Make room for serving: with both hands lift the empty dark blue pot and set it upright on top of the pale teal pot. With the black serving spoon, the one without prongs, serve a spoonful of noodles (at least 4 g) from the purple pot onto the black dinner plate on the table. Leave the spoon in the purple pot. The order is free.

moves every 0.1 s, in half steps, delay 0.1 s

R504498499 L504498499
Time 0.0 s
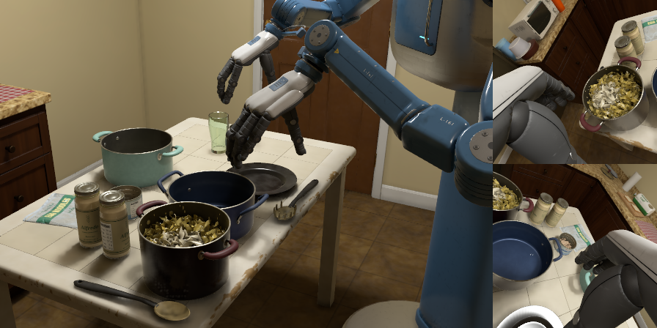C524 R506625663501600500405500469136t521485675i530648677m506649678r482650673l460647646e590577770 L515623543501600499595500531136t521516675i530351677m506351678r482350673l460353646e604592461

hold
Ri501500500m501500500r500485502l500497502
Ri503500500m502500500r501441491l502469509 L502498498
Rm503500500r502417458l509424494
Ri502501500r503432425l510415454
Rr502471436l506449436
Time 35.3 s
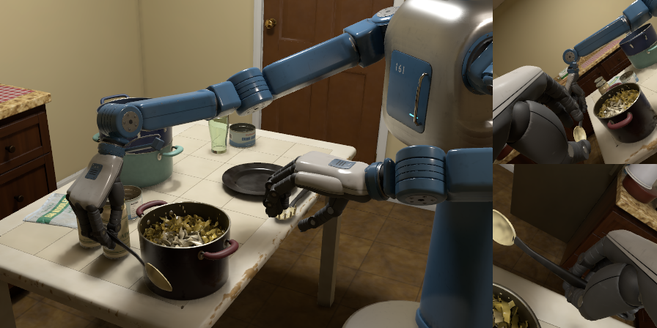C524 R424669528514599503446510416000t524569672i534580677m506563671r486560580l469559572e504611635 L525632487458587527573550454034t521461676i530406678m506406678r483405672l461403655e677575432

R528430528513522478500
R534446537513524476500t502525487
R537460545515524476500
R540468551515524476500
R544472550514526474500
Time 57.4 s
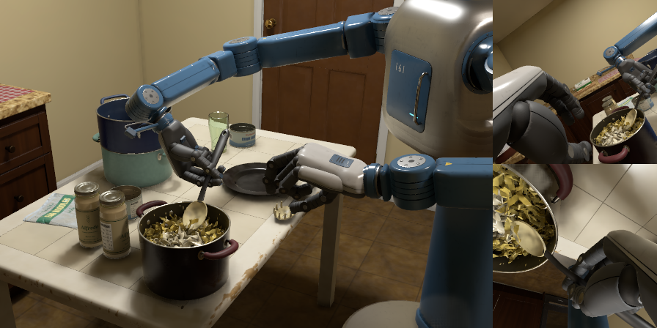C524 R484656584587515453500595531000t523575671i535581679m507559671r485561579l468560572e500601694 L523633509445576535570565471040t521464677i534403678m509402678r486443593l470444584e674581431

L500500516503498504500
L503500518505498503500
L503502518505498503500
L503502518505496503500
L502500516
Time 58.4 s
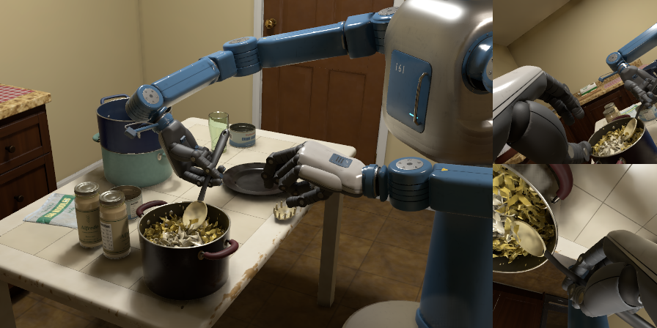C524 R484656584587515453500595531000t523575671i535581679m507559671r485561579l468560572e500601694 L522633516440571537568569478040t521464677i534403678m509402678r486443593l470444584e673593432

L502500516503498504500e494526503
L504502516e492522503
L503500518505498503500e492526503
L501504544511494506500e486570514
L498510579518488513500e476624532
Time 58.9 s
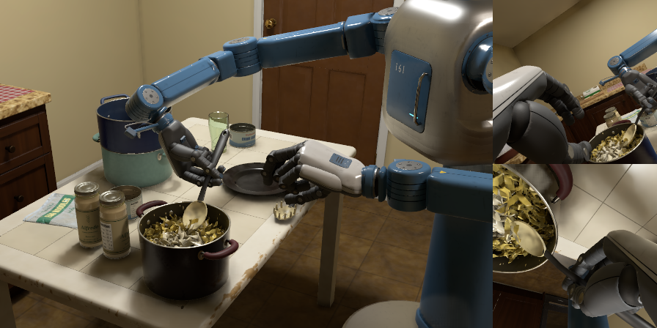C524 R484656584587515453500595531000t523575671i535581679m507559671r485561579l468560572e500601694 L522633521437568539567572482040t521464677i534403678m509402678r486443593l470444584e673598433

L496512598521486517500e466646545
L493508604523486517500e455640551
L493510606523486517500e446632559
L493510606523486517500e439624566
L493512604523486517500e434614570
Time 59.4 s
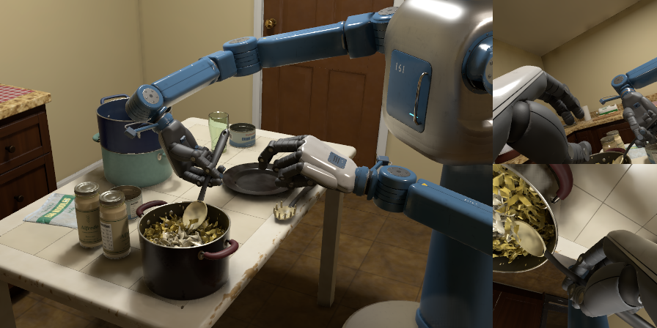C524 R484656584587515453500595531000t523575671i535581679m507559671r485561579l468560572e500601694 L519636548423549541556583506040t521464677i534403678m509402678r486443593l470444584e664632445

L493512604523486517500e426602574
L493510602523488517500e429596581
L494510598520490515500e446600599
L494512596520488515500e463602617
L494512598520488515500
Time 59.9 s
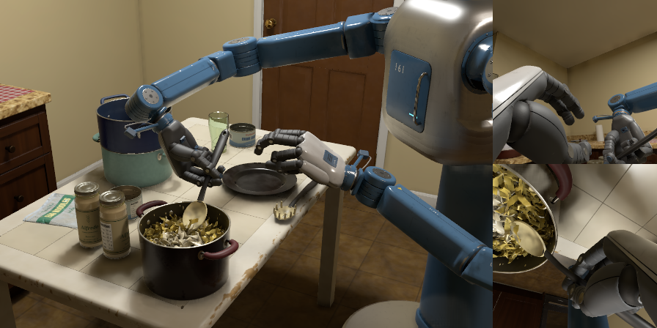C524 R484656584587515453500595531000t523575671i535581679m507559671r485561579l468560572e500601694 L516637575412527538539587530040t521464677i534403678m509402678r486443593l470444584e647662467

L490510596520488515500
L485510593518490513500e466566626
L478508582516492510500e457546605
L467506565511494506500
L459504551507498505500
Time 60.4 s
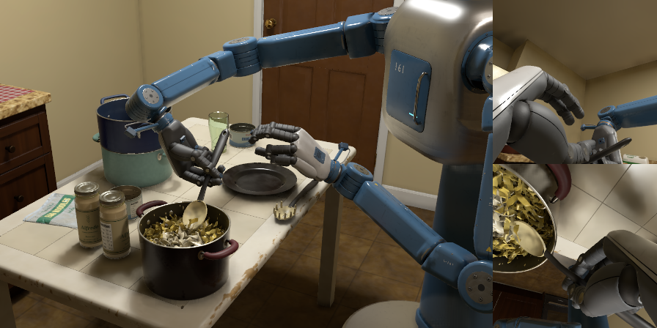C524 R484656584587515453500595531000t523575671i535581679m507559671r485561579l468560572e500601694 L511639599406509532524584549040t521464677i534403678m509402678r486443593l470444584e638683502

Rt500508497i496486495m501502502 L453504539
Rt501512495i496484494m500501500 L452502529
Rt500509496i496485494m500502501 L457500523500500498500
Rt499502499i497488496m501504503r500501499 L468500517
Rt500504498i496487495m501504502 L479500509
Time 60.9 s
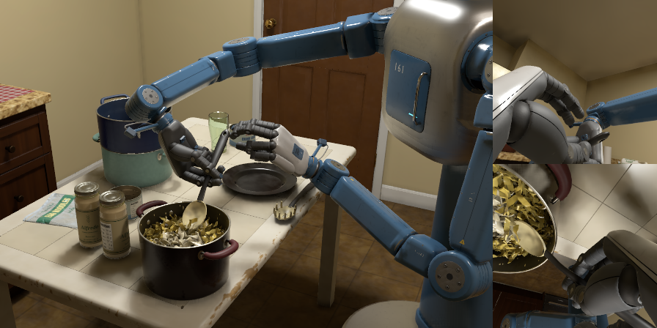C524 R484656584587515453500595531000t523575671i535581679m507559671r485561579l468560572e500601694 L498640609405506531522583551040t521464677i534403678m509402678r486443593l470444584e627686516

Rt500508496i496485494m500502501 L490500501
Rt499503499i497488495m500504502
Ri497488496
Rt500504498i496487495m501503502r500499500 L504496499
Rt499502499i496488496m501504503
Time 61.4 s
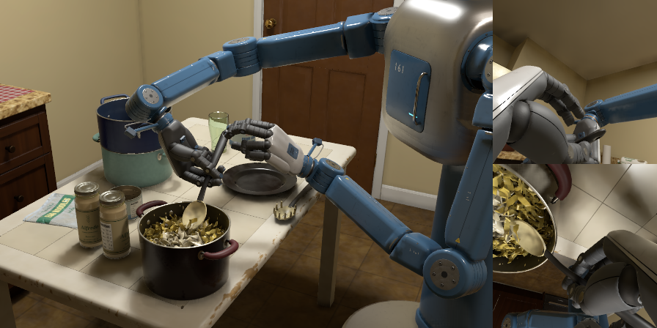C524 R484656584587515453500595531000t524575671i536582679m507560671r486562579l468560572e500601694 L495640610405507531522583550040t521464677i534403678m509402678r486443593l470444584e624686518

Rt499502499
hold
L502498498t500498500i500503500m500503500
L498500500i500501500m500502500
L492500503t501491498i499504499m500505498r500500498l500500498
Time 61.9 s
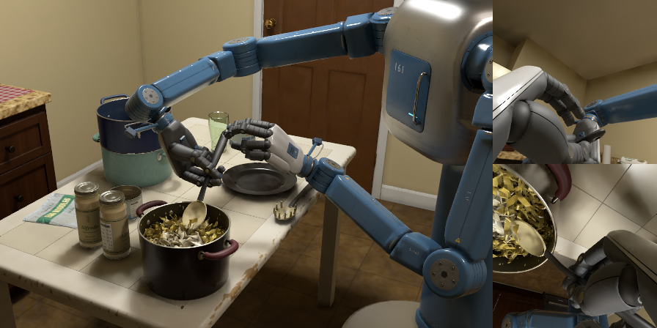C524 R484656584587515453500595531000t524575671i535582679m508560671r486561579l468560572e500601694 L495640610405507531522583550038t521463676i534404678m509404678r486443593l470444584e624686519

L485500506t500499500i500502500m500502500r500500501l500501500
L481500507t500498500m500502500r500500501
L481500509t500491498i500505499m499505499r500499498l500500498
L483500507t500500501i500501500m499500500r500499500l500500501
L489500506i500499500r500500501l500500501
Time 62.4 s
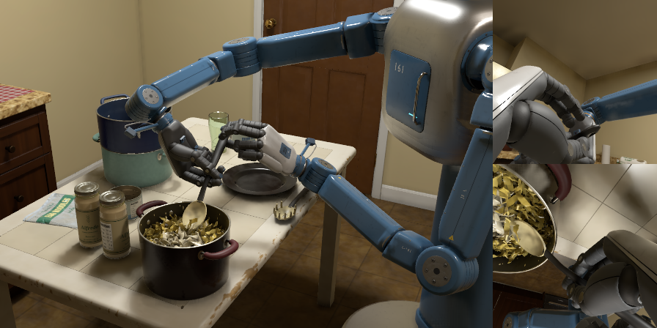C524 R484656584587515453500595531000t524575671i535582679m508560671r486561579l468560572e500601694 L490641613405507531522583550024t522455675i534409677m509410677r486443592l470445583e621685521

L494500503m501497501
hold
hold
Rt499503499 Lt500496499i500502500m500503500
Rt499504498i496487495m500503502 Lt500493499i500504500m500505500
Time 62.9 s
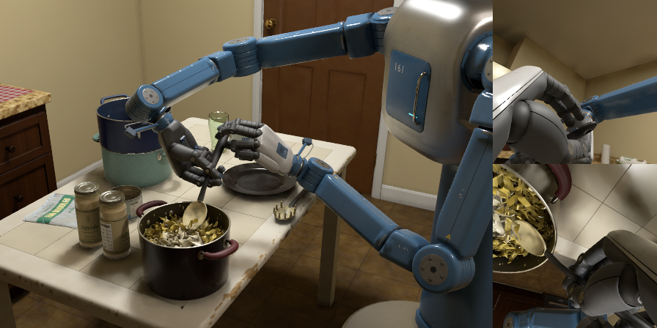C524 R484656584587515453500595531000t524575671i535582679m508560671r486561579l468560572e500601694 L488641613405507531522583550031t521459677i534407678m509407678r486443594l469445585e619685522

Rt499505498i496486495 Lt500494500m500505500
Li500504500m500505500
Rt500506497m500502501 Lt500497500i500504500m500505500
Lt500496500i500504500m500505500
Lt500495500i500504500m500505500
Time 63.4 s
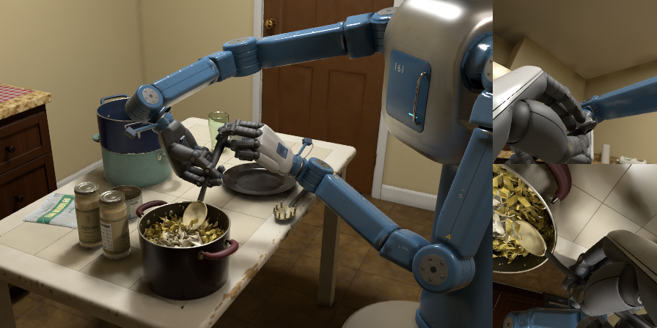C524 R484656584587515453500595531000t524575671i535582679m507559671r486561579l468560572e500601694 L488641613405507531522583550017t522452677i534413678m509415678r486443594l469445585e619685522

Rt500507497i496485495 Lt500496500i500504500m500505500
Rt500508497 Li500504500m500505500
Lt499500499i500504500m500500499
Rt501512494i496483493m500500501 Li500504500
Li500504500
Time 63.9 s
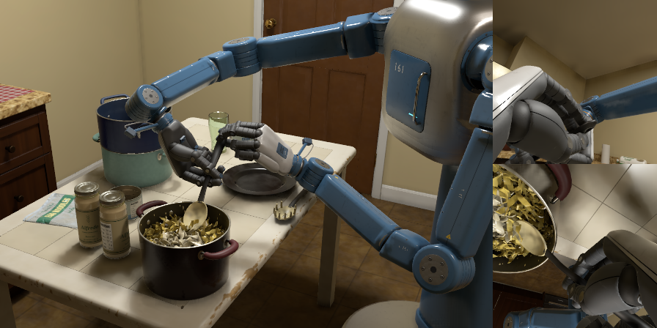C524 R484656584587515453500595531000t523575671i535582679m507560671r486561579l468560572e500601694 L488641613405507531522583550010t522450677i534420678m509419678r486443594l469445585e619685522

Li500505500
Ri496483494 Lt501493498i499502499m499503499r500500499l501500499
Lt502483495i498505497m499507497r500500496l501499497
Lt503475492i497509496m499510496l501499496
Rt500507497i496486495m501502501 Li498511496r500500496l501499496
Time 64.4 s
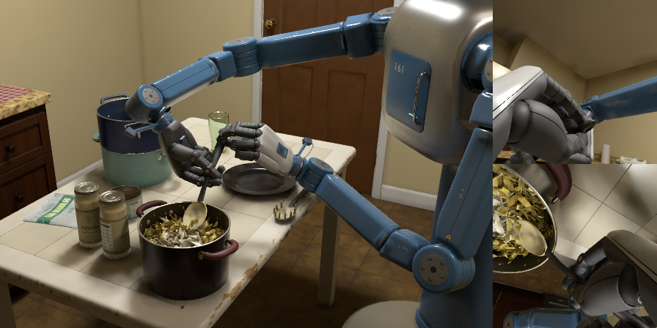C524 R484656584587515453500595531000t524575671i535582679m507559671r486561579l468560572e500601694 L488641613405507531522583550006t521448676i533421678m509419677r486443591l470444582e619685522

Rt500506497m501503501 Lt502478492m499511495r500500496l501499496
Li498512495r500500496
Rt499502499i496488496m500504503 Lr499499496l500499497
Lr499499496l500499497
hold
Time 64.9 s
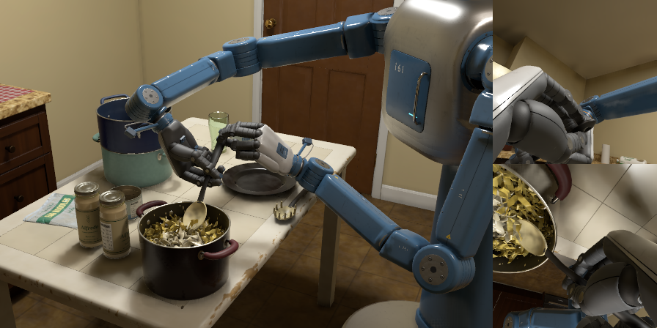C524 R484656584587515453500595531000t524575671i535582679m507559671r486561579l468560572e500601694 L488641613405507531522583550005t521447676i534422678m508420677r486442585l470443577e619685522

Lr500499496l500499497
hold
hold
Lr500498498l500499499
hold
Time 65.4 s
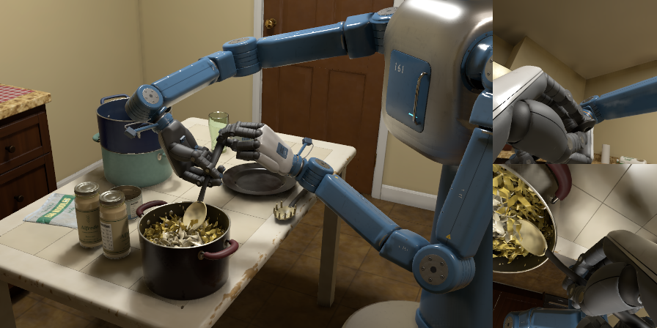C524 R484656584587515453500595531000t524574671i535582679m507559671r486561579l468560572e500601694 L488641613405507531522583550005t521447676i534422678m508420677r486441581l469441573e619685522

L501498496
hold
L503498495
hold
hold
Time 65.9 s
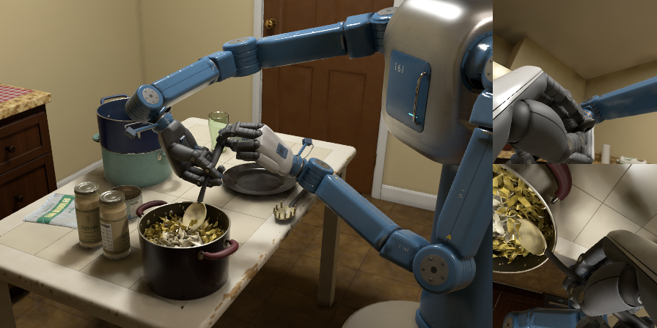C524 R484656584587515453500595531000t524574671i535582679m507559671r486561579l468560572e500601694 L488641613405507531523583550005t521447676i534422678m508420677r486440580l469440573e619685522

hold
hold
hold
Rt500502499i498492497m500503501
R502498500t500501500i500499500m500501500
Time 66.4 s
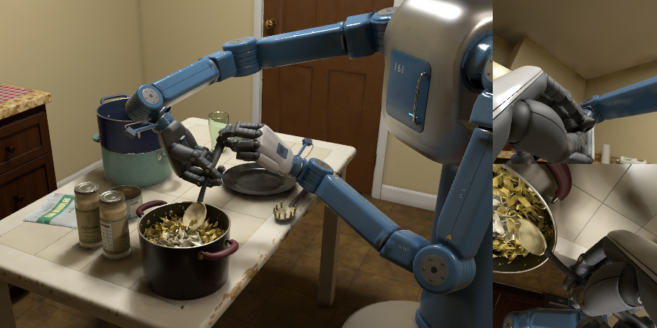C524 R484656584587515453500595531000t524574671i535582679m507559671r486561579l468560572e500601694 L488641613405507531522583550005t521447676i534422678m508420677r486440580l469440573e619685522

R502500500t500499500i500501500
hold
Rt499492502i499501500m500508503r500499502l500499502
Rt498483504i499503499m500517505r501495505l501496504
Rt498477504i500506499m500521506r500497509l501498505
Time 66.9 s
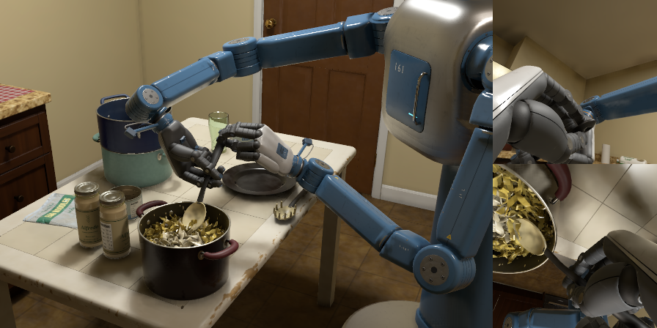C524 R484656584587515453500595531000t525574671i535586680m507561671r486560580l468559573e500601694 L488641613405507531522583550005t521447676i534422678m508420677r486440580l469440573e619685522

Rt497475504i500508499r500499505l501498508
Rt498480502i499509499m500518503r500500504
Rt499485502i499509500m501516502r500500505l500500504
Ri499505500m501512501r499500506l501500502
Ri500501500r499500507l501500502
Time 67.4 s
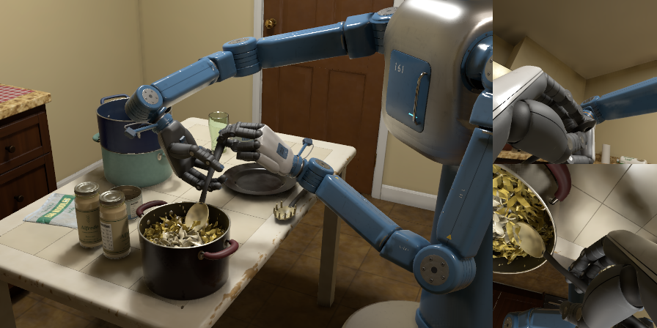C524 R483656585587515453500595531033t522540676i534598678m508593678r486557590l469556582e500601694 L488641613405507531522583550005t521447676i534422678m508420677r486440580l469440573e619685522

Ri500498500m501501500r499500508
Ri500497500l500499502
Rr500501505
R506500499
R506502499r500501502l501500500 Lt501479493r499499499
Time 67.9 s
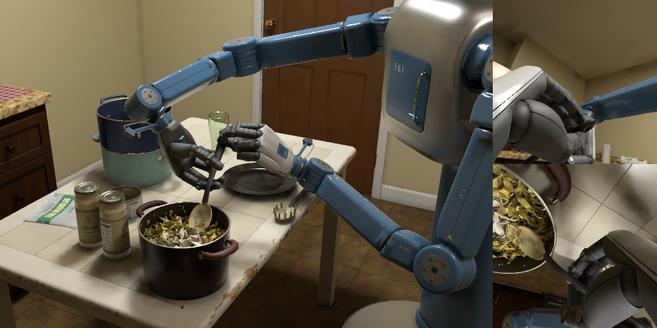C524 R483656585587515453500595531036t522538677i534596678m509595678r485557597l469555585e500601694 L489642613405507531523583550005t521448676i534422677m508420677r486440580l469440573e620685522

R506502499r500501501
R504502501
R503502504500500498500r501500500
R501502506501500496500r500500499
R498500512503500492500
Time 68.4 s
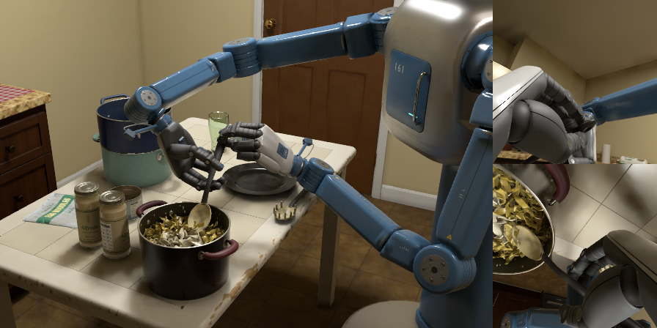C524 R483657586587514454501595531036t522538677i534595678m509595678r486558597l470555585e500602694 L489641613405507531522583550005t521448676i534422677m508420677r485439579l469440572e619685522

R493496519502498490500r500500498
R491494524504496487500r500500498
R494492525504496487500
R496488525504496487500
R498486527504496487500
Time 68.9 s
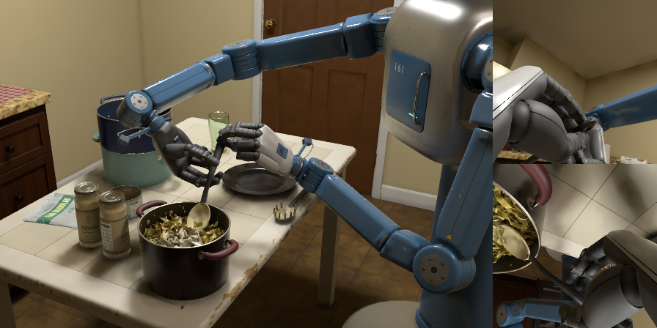C524 R481656592589506456511593535036t522538677i534595678m509595678r486557595l470555585e500603691 L488641613405507531523583550006t521448676i534422677m508420677r485439579l469440572e619685522

R498484527502496490500e496494486
R498484527502496490500
R499486520503498492500
R502494512501498494500
R503496504
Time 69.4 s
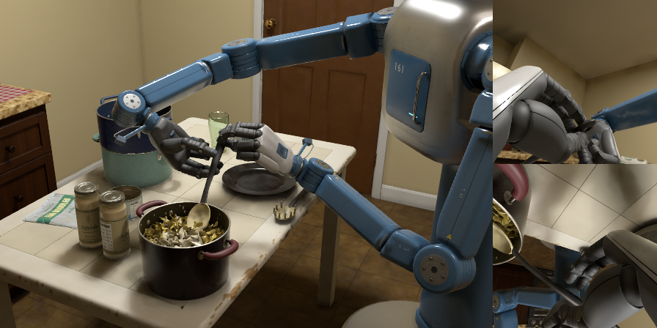C524 R479652599591499458519591538036t522538677i534595678m509595678r486557595l470555585e500602691 L488641613405507531523583550006t521448676i534422677m508420677r485439579l469440572e619685522

hold
hold
hold
hold
hold
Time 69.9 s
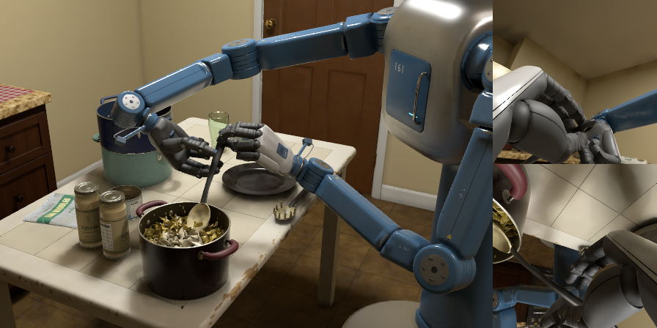C524 R479652599591498458519591537036t522538677i534595678m509595678r486557595l470555585e500602690 L488641613405507531523583550006t521448676i534422677m508420677r485439579l469440572e619685522

R504496497
hold
hold
Lt500478492
hold
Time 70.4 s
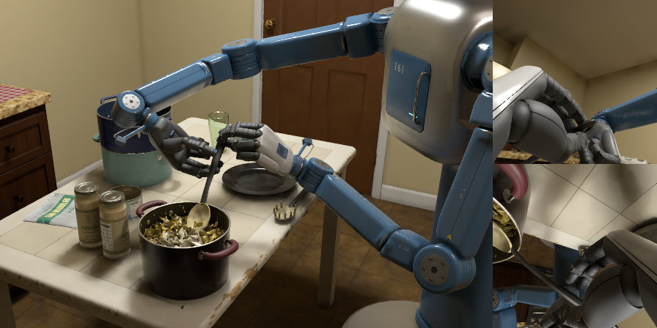C524 R480652599591498458519591537036t522538677i534595678m509595678r486557595l470555585e500602690 L488641613405507531523583550005t521448676i534422677m508420677r485439579l469440572e619685522

hold
hold
R506498497t500501500i500498500m500498500
R508498497t500505500i500494500m500494500
hold
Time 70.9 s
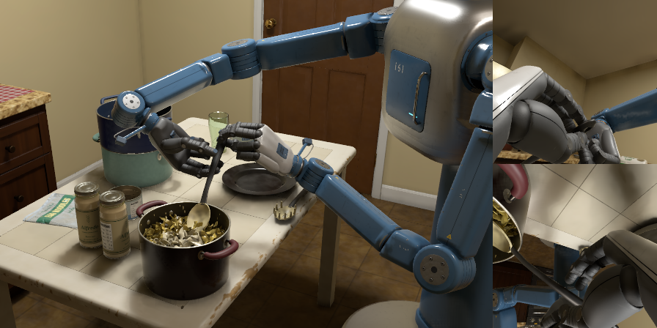C524 R480652599591498458519591537034t522538677i534594678m509594678r486557595l470555585e500602690 L488641613405507531523583550005t521448676i534422677m508420677r485439579l469440572e619685522

Rt500505500i500494500m500494500
Rt500504500i500494500m500494500
Rt500504500i500494500m500494500
Rt500504500i500494500m500494500
Rt499504500i500494500m500494500
